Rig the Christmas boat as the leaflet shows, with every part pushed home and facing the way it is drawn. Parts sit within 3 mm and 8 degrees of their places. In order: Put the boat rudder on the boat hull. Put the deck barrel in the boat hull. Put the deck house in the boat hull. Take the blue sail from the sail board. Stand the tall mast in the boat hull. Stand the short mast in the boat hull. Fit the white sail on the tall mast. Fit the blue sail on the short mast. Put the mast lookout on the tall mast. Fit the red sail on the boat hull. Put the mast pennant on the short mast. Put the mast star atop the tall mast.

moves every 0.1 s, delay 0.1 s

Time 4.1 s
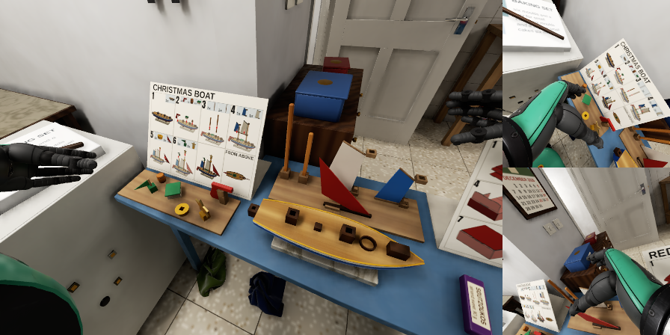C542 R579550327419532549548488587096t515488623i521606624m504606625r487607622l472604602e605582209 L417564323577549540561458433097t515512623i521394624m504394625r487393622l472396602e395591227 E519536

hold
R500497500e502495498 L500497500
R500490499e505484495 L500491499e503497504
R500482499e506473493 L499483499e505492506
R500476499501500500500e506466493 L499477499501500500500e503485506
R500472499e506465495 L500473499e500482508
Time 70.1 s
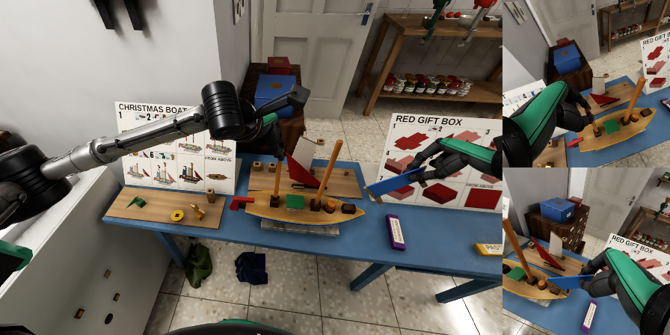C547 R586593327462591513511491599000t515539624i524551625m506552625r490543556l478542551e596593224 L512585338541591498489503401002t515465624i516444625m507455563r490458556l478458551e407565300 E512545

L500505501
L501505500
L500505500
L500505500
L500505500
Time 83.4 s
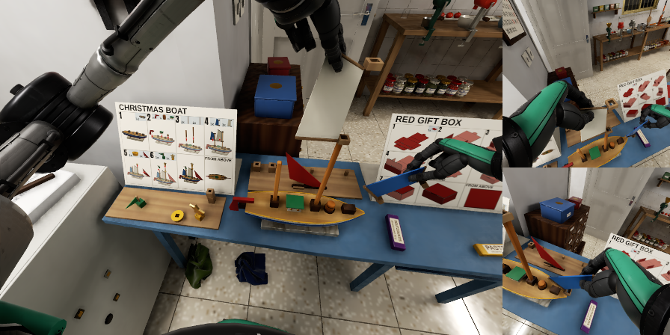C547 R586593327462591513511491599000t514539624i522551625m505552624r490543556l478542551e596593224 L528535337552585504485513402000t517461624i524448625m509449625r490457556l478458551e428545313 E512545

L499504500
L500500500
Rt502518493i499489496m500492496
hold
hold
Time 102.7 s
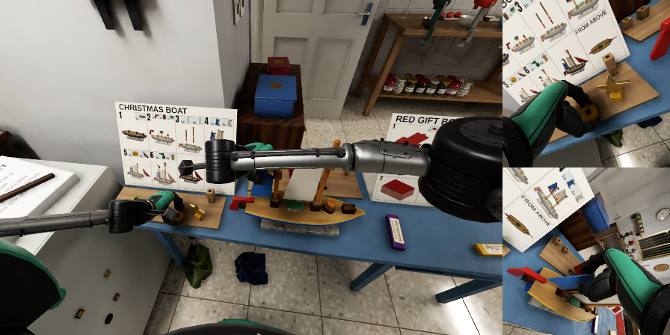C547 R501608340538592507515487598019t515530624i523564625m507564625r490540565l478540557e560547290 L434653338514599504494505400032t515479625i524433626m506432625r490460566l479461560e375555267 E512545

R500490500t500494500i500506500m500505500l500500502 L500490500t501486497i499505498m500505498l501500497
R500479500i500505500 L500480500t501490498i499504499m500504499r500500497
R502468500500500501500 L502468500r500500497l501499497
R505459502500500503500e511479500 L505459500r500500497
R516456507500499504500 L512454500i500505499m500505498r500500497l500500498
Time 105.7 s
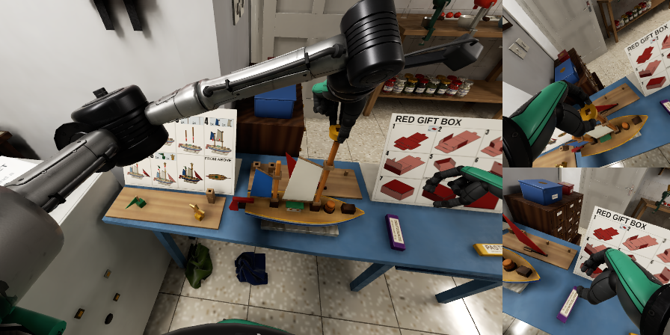C547 R611614327459591511511493599030t515524624i523569625m507569625r490541566l478540559e623544219 L540567336514599504489505401029t515476624i523434625m506433625r490457556l478458551e448549314 E512545

L501499500t500490498i499505499m500505499
hold
hold
Lt501490498
hold
L500502500500501502500e500495501
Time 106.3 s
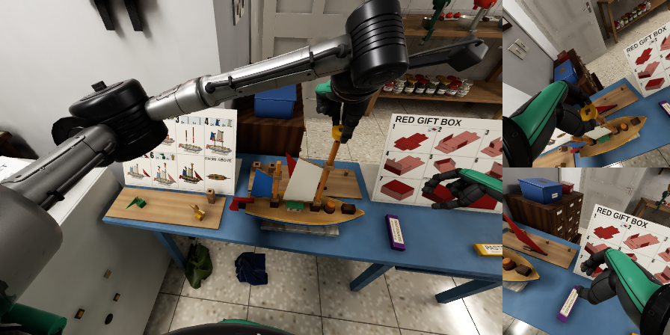C547 R611615327459591511511493599030t515524624i523569625m507569625r490541566l478540559e623544220 L541567336515599504489506401029t515476624i523433626m506433626r490457556l478458551e449547314 E512545

L500504500500501504500e501492501
L500505499500501503500e500492501
L500505499500502502500e499493501
L499505500500501502500
L499504500
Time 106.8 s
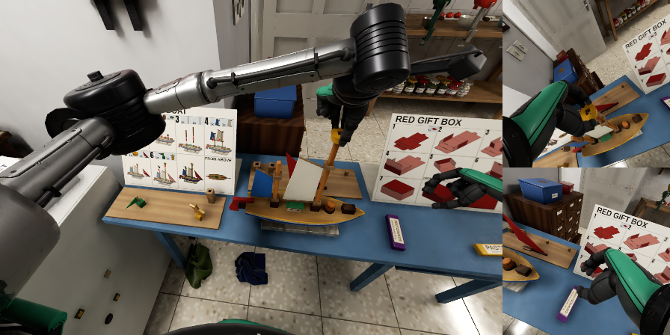C547 R611615327459591511511493599030t515524624i523569625m507569625r490541566l478540559e623544220 L540569335510599504486505401029t515476624i523433626m506433626r490457556l478458551e449543314 E512545

L500504499
L500505500
L500503500
hold
hold
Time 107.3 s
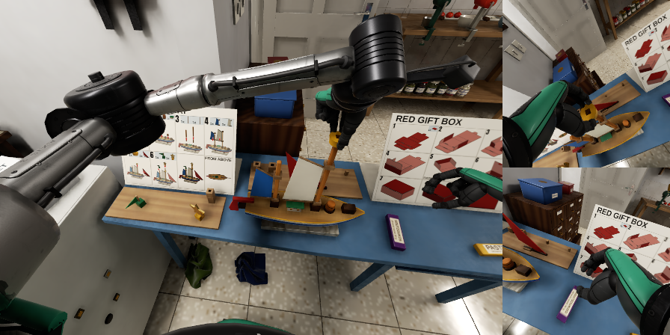C547 R611615327459591511511493599030t515524624i523569625m507569625r490541566l478540559e623544219 L540572335509600503486505401029t515476624i523433626m506433626r490457556l478458551e449544314 E512545

L500508500
L500516500
L500523500
L501526500500499500500
L501523500
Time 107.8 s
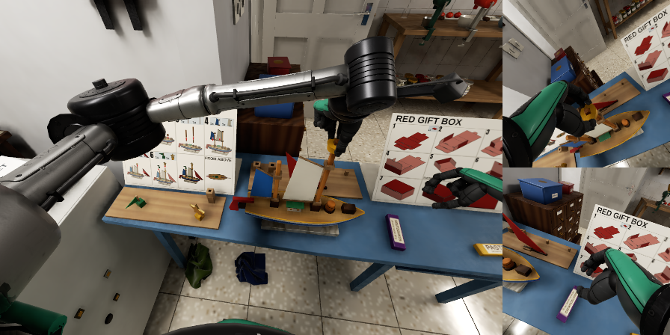C547 R611615327459591511511493599030t515524624i523569625m507569625r490541566l478540559e623544219 L540578336509600503486505401029t515476624i523433626m506433626r490457556l478458551e448547314 E512545

L500519499
L500513499e499502499
L500509499
L500504500
hold
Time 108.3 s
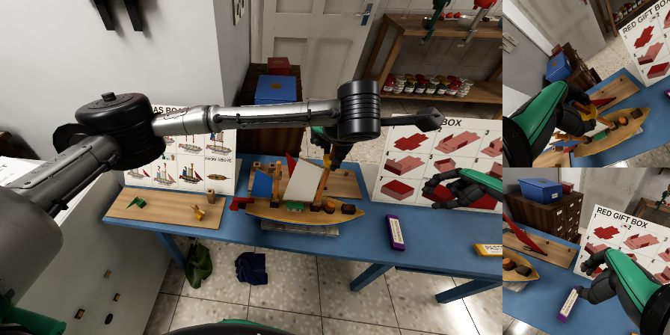C547 R611615327459591511511493599030t515524624i523569625m507569625r490541566l478540559e623544220 L541588336509599504487505401029t515476624i523433626m506433626r490457556l478458551e448551313 E512545

hold
R491500507500500501500t500498500i500501500m500502500 Lt500491498i500505499m500505498
R480502514 L499503500t500497500i500502500m500502500
R469506521500500501500t500499500 Lt500501500i500499500m500499500
R464509526501500502500 L499502501t500501500i499498500m500498500
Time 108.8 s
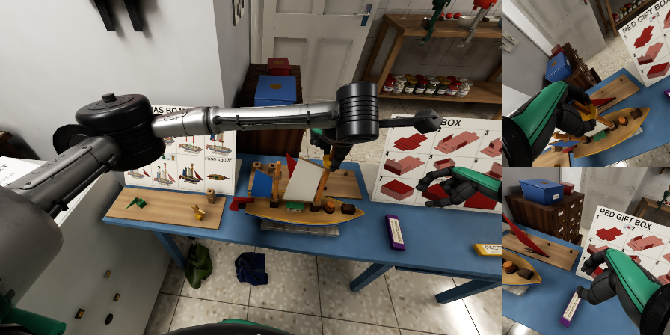C547 R607616330458590511511493599032t515523624i523570625m507571625r490541566l478540559e622545222 L541588336510599504487505401029t515477624i524433626m506433626r490457556l478458551e447551314 E512545

R460511528501500502500e495509529 Lt500502500i500497500m500498500
R459512528501500502500e493509532 Lt500502500i500497500m500497500
R459512528502499502500e491510532 Lt500505500i500493500m500493500r500501501l500501501
R460514528502499502500 Lt500509500i500489500m500489500r500500503l500501504
R460514528501500502500 Lt500507500r500501504l500501503
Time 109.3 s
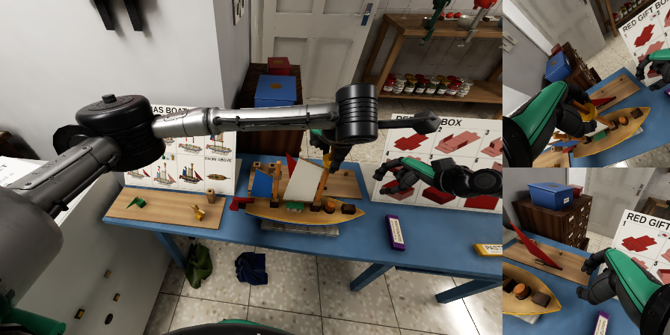C547 R585622345454588512510492599033t515523624i523570625m507571625r490541566l478540559e619551238 L541588336509600504487505401038t515480625i523428626m506428626r490457556l478459551e447552313 E512545

R460515528501500503500 L500498500r500502507l501501506
R461516528 L499490500t500501500
R461517527501500502500 L495483500500499500500r500500503l501501504
R464517525502500502500e476512531 L480487502500496500500r500500502
R468518523 L464498503500494500500
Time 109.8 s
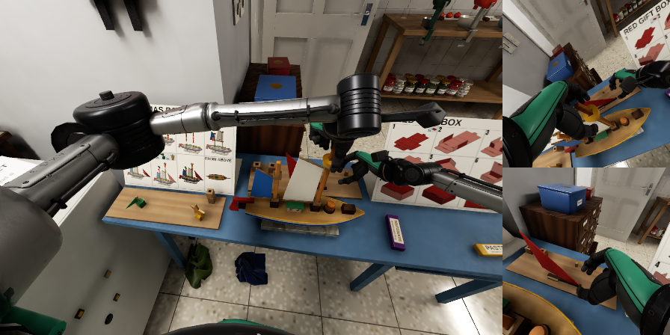C547 R563630360450586513509491599033t515523624i523570625m507571625r490541566l478540559e609559256 L540585336509600504488505401053t515487625i523420626m506419626r490459564l479461559e447550313 E512545

R476515518501501501500 L454507504500493500500
R484513511 L449513505500491500500r500501501e459504496
R493508506501500500500 L449516505500490501500
R498505502 L450517505500489501500
L451518505500488501500
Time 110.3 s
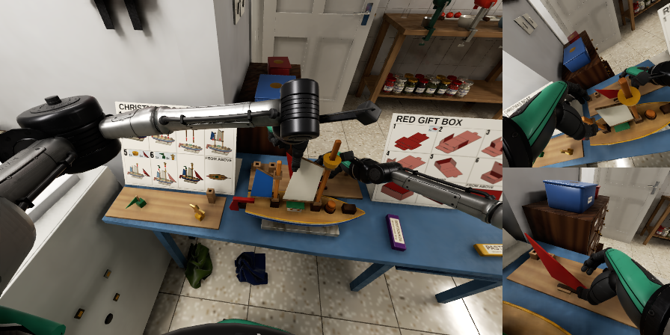C547 R551638368448585514510490599033t515523624i523570625m507571625r490541566l478540559e599564265 L516588338509599506503505400053t515487625i523420626m506419626r490460566l479461559e427552312 E512545

L451519505499488500500
L450519505499488500500e463502483
L450519505500487501500e464500482
L451520505500487501500e467500481
R500500500 L452520505500487500500e469500479
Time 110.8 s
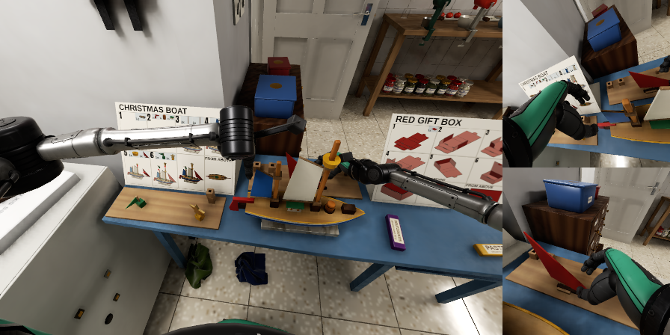C547 R551638368449585514510489599033t515523624i523570625m507571625r490541566l478540559e599564266 L491597341508599507523505403054t515487625i523420626m506419626r490460566l479461559e406555303 E512545

L451520505500486500500e471499478
L451520504500486501500e472497478
L451521504500487501500
L451521505500486500500
L452521505500486500500
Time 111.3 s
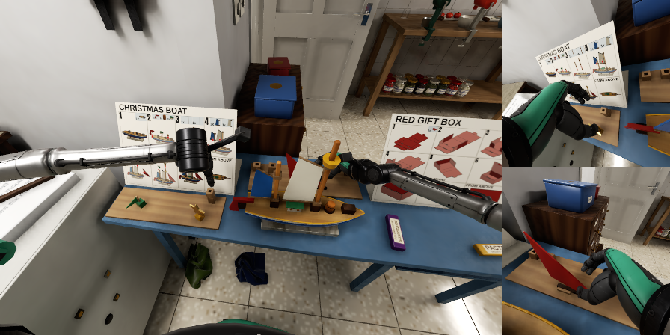C547 R551638368449585514510489599033t515523624i523570625m507571625r490541566l478540559e599564266 L461610344505599509549505413054t515487625i523420626m506419626r490460566l479461559e390554291 E512545

L452521505500487500500
L452521505500487501500
L452521505501487501500
L452522505501488500500
L452523505500489500500
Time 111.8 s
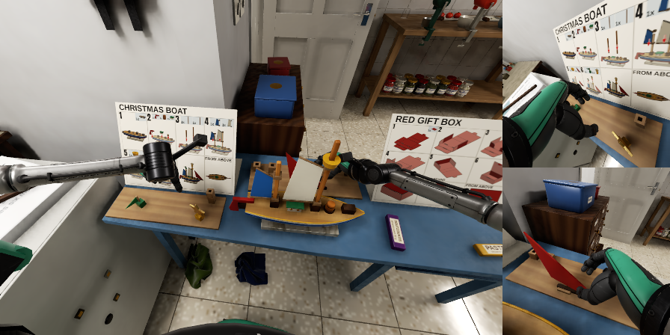C547 R551638368449585514510489599033t515523624i523570625m507571625r490541566l478540559e599564266 L435622346503599510570506428053t515487625i523420626m506419626r490460566l479461559e381552280 E512545

L452523505500489500500
L453523505500490500500
L456522504500491500500
L460521503500492500500
L470518503501494500500e500499500
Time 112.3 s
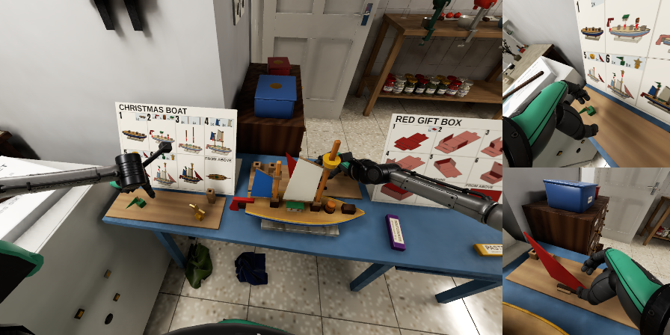C547 R551638368449585514510489599033t515523624i523570625m507571625r490541566l478540559e599564266 L409635349501599510582505443053t515487625i523420626m506419626r490460566l479461559e377550274 E512545

L481514502
L490507501500498501500
L495504500
hold
hold
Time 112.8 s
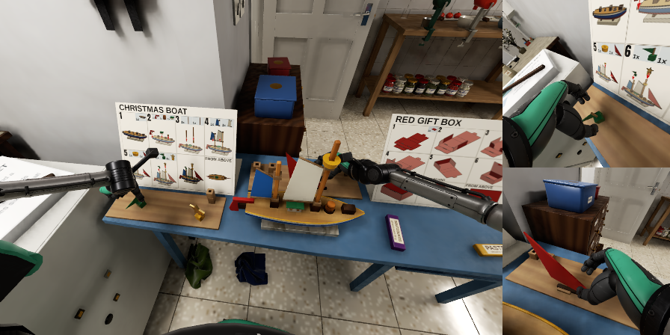C547 R551639369449585514510489599033t515523624i523570625m507571625r490541566l478540559e599565266 L399641350500599511586505449053t515487625i523420626m506419626r490460566l479461559e377550274 E512545

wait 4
L501500499
hold
hold
hold
R501509500t500505500i500495500m500495500
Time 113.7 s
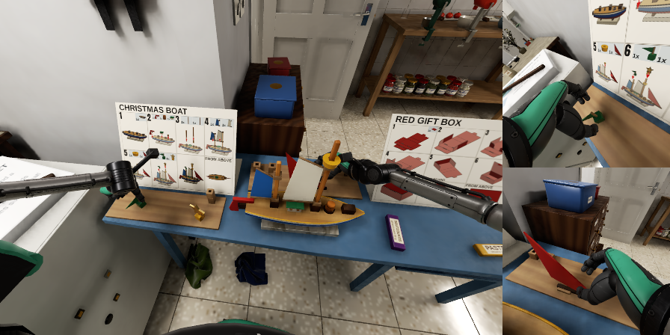C547 R551639369449585514510489599033t515523624i523570625m507571625r490541566l478540559e599565266 L399642350500599511586506449053t515487625i523420626m506419626r490460566l479461559e377551274 E512545

R501518499
R500521499i500495500m500495500
R500519499t500504500i500495500m500495500
R501516499i500495500m500495500
R501511500t500504500i500495500m500495500
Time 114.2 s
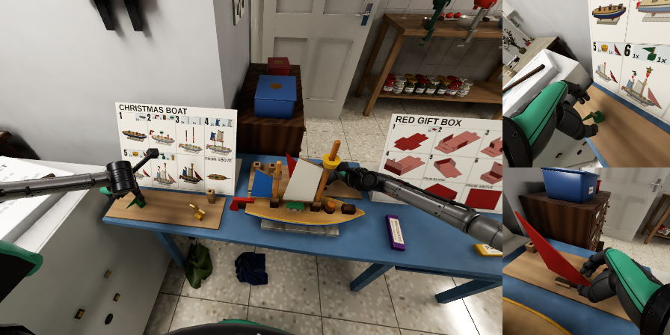C547 R551648368448585514509490599019t515529624i523563625m507564625r490541566l478540559e595571265 L399642350500599511586506449053t515487625i523420626m506419626r490460566l479461559e377551274 E512545

R501506500t500504500i500495500m500495500
Rt500504500i500495500m500495500
R500500500t500504500i500495500m500495500
Rt500504500i500494500m500495500
Rt500504500i500494500m500495500
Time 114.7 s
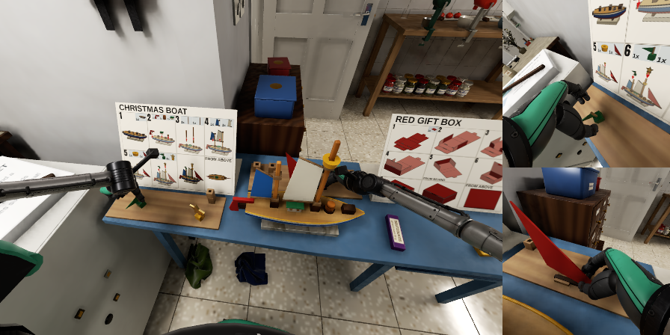C547 R551650368449585514510489599005t515535624i524555626m507556625r490541566l478540559e593574265 L399642350500599511586506449053t515487625i523420626m506419626r490460566l479461559e377551274 E512545

Rt500504500m500495500
Rt500501500m500499500
Rt501508497i499495498m499497498r500500499l501500500
Rt501515494i498492496m499494496r500500497l501500498
Rt502520492i497490496m499492495
